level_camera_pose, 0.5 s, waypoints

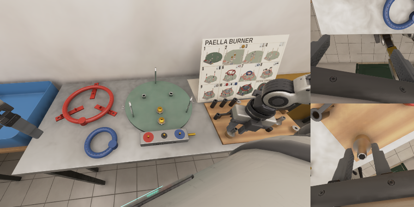R 320 430 209, 0 100 0, 97 0 -25, 33. L -358 275 132, 0 100 0, 99 0 -14, 110. Base. Head -22 52. Camera 1340, 0 78 62, 100 0 0
R580608302500600500597500475033 L410569283500600500599500486110 B500500500 E500500

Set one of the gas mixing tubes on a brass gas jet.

R580607302500600500597500475010 L411569283
